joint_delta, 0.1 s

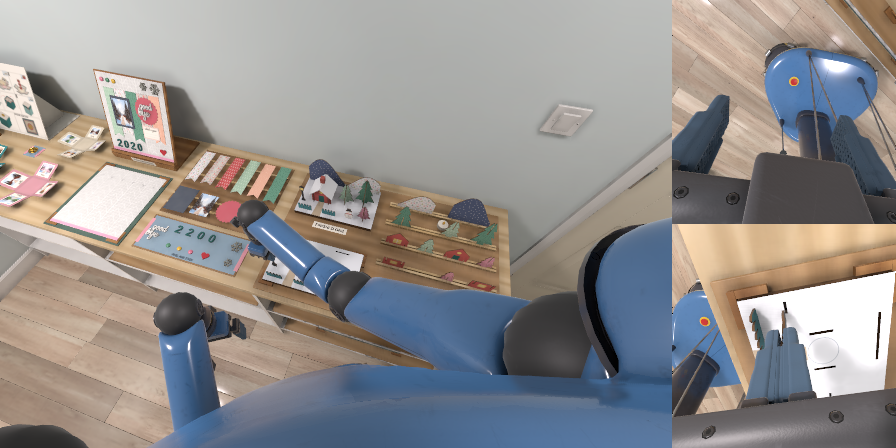R joints -35 32 59 0 -91 155, 525 97 108, 0 0 -100, 87 -50 0, 3. L joints 4 -20 132 0 -112 -4, 299 232 156, 0 -1 -100, 0 -100 1, 94. Torso joints 786. Base. Camera 98 -15 898, 53 -12 -84, -22 -98 0

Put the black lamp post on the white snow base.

R504503489509518495498 B500500500
